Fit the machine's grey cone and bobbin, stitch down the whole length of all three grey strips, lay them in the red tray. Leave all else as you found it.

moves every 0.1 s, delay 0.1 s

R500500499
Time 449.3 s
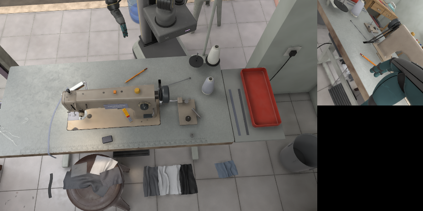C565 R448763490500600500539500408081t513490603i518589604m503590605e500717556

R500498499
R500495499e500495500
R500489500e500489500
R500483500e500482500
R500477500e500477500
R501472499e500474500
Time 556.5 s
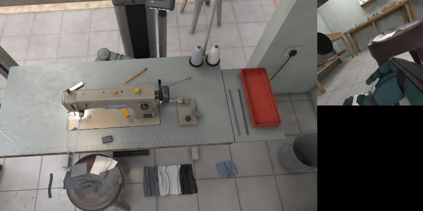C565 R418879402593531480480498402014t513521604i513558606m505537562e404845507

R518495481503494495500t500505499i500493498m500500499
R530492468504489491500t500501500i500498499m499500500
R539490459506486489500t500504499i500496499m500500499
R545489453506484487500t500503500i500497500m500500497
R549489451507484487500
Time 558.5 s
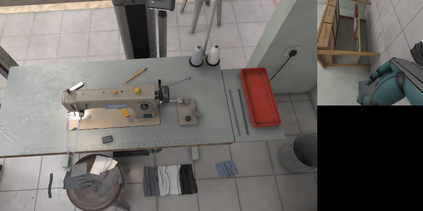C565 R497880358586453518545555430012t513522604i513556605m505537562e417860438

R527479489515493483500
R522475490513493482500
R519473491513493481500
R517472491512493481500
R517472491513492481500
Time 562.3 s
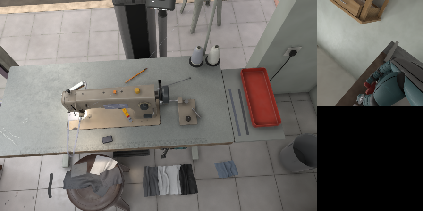C565 R523823341494404474600495494014t513522604i512561606m505536562e452864420

R497524497500501501500t500501500i501491498
R498536498498503507500t500504500i501497499
R501540501495505514500i499506501
R502542503493507519500i499506501
R503540504492507521500t500503500
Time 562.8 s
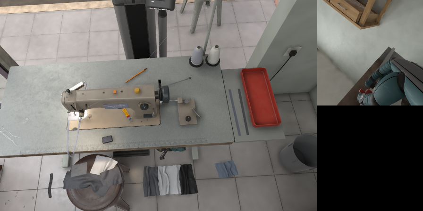C565 R523834340502403477599505490009t513525604i513556605m505537562e451866420

R503539504492508521500t500504500i500502500
R503537504492508522500t500504500
R503537504493508522500t500504500
R503535504493508522500t500504500
R503535503492508522500t500501500i500497500e487500504
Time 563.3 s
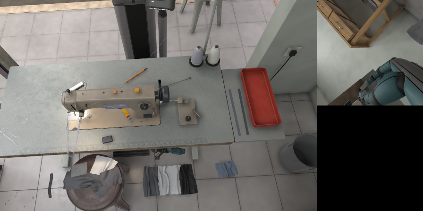C565 R525850342528405485593531478006t513529604i513558605m505537562e447866421

R503534504492507522500t500504498i500494499m500500497
R502534504492507522500t500501500i500497500m499500500
R503534504493507522500i500497500m500500501
R502534504492508522500i500498501
R503533504492508522500i500497501
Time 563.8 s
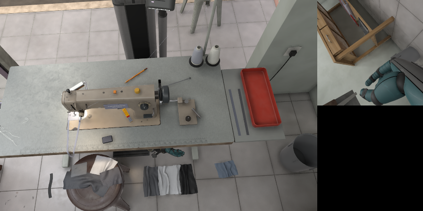C565 R527865344556417491575555464001t513532604i513554605m505536562e441866423

R503533505492508522500i500496500
R504533504493508522500i501494500
R503535505493508522500t500503500i500496499m500500499
R503535505492507522500t500506498i501494498m500500497
R501536505492507522500t500501500i500498500m500500499
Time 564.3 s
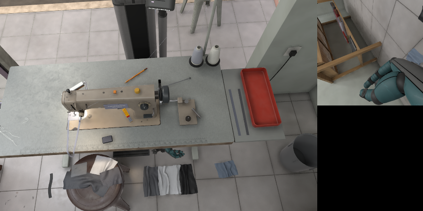C565 R529881346578438491549570449000t513532604i514548606m505537563e437864425

R499537506493506522500t500498500m500500501
R493538506494505522500
R486540508495503523500
R477542509496501524500
R469543509497500525500
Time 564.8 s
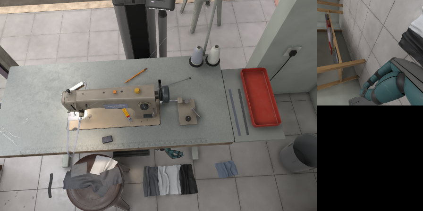C565 R528898349593466489520576438000t513532604i514547606m505537562e433864427

R463543510499498524500
R458542510500497524500
R456541510500495524500
R455541510500495524500
R455541510501495524500
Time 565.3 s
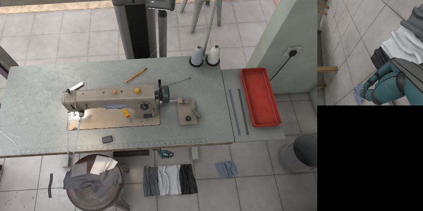C565 R513918353600500492494577436000t513532604i514547606m505537563e429855427

R454541511501495524500
R454541511501495525500
R454541511501495525500
R454540510501494524500
R452538511501493523500
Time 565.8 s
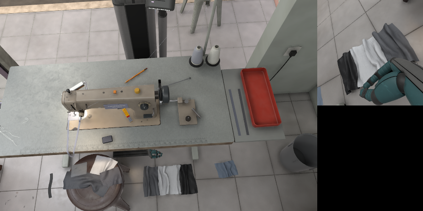C565 R493937358594535499472572436000t513532604i514547606m505537563e431847426

R449535511502491522500
R447532512502488521500
R446526513503485519500
R445521513504483517500
R446516513505482515500
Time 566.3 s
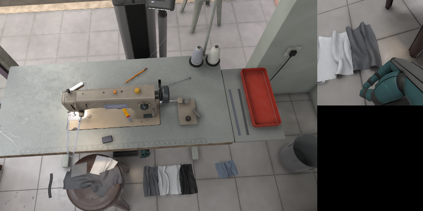C565 R471952363577563513461562432000t513532604i514547606m505537563e435846424

R448514512505482514500
R456514510505484511500
R466514507504488508500
R479516505503492505500
R489518503501496503500
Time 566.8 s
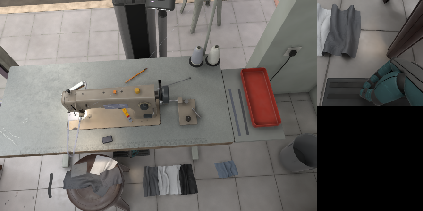C565 R449960369557574535467560427000t513532604i514547606m505537563e436851423

R496519501
R499520501
R500520500
R501522502i499505501
R501523502t500501500i499508502
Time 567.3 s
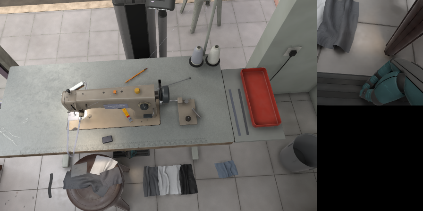C565 R447967369555575537468560427000t513531604i515541604m505537563e437858423

R502523503i498511503
R502518504i498513504
Ri497515505
Rt500505499i498511504
Rt501509498i499506503m500500498
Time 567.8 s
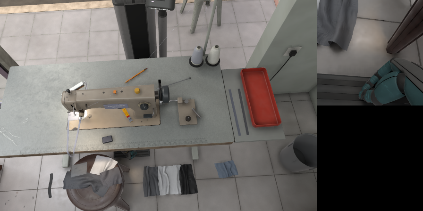C565 R446972368555575536468560426000t513529605i515538601m505536562e439865424

Ri499505502m500500497
hold
Rt500510497i499505502m500500497
Rm500500497
hold
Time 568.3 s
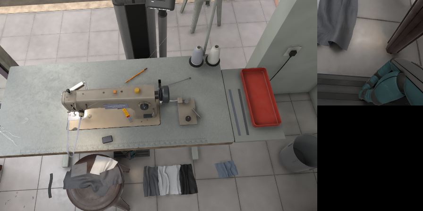C565 R446972368555575537468560427000t513529605i515537601m505537559e439865424

hold
Rm500500498
hold
hold
hold
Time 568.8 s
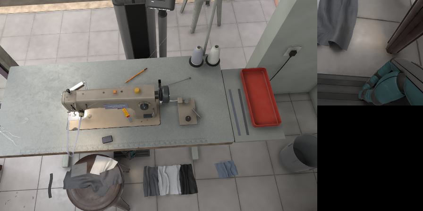C565 R446972368555575537468560427000t513529605i515537601m505537556e439865424

hold
hold
hold
hold
hold
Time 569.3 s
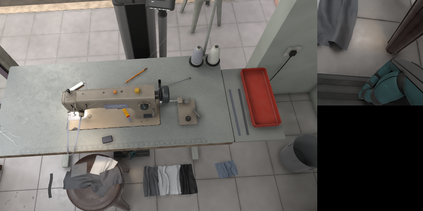C565 R446972368555575537468560427000t513529605i515537601m505537556e439865424

hold
hold
hold
hold
hold
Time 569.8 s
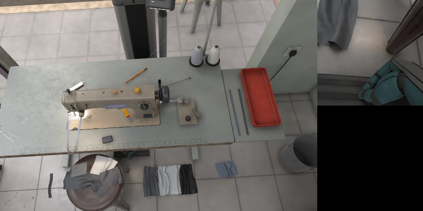C565 R446972368555575537468560427000t513529605i515537601m505537556e439865424

hold
hold
hold
hold
hold
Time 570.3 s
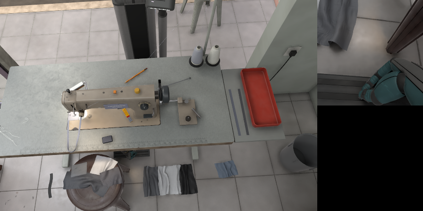C565 R446972368555575537468560427000t513529605i515537601m505537556e439865424

hold
hold
hold
hold
hold
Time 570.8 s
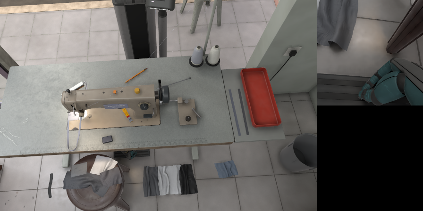C565 R446972368555575537468560427000t513529605i515537601m505537556e439865424

hold
hold
hold
hold
hold
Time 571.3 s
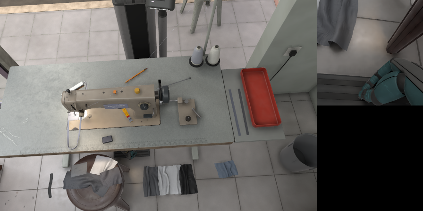C565 R446972368555575537468560427000t513529605i515537601m505537556e439865424

hold
hold
hold
hold
hold
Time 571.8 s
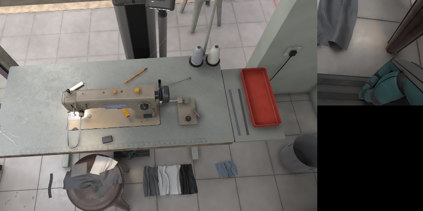C565 R446972368555575537468560427000t513529605i515537601m505537556e439865424

hold
hold
hold
hold
hold
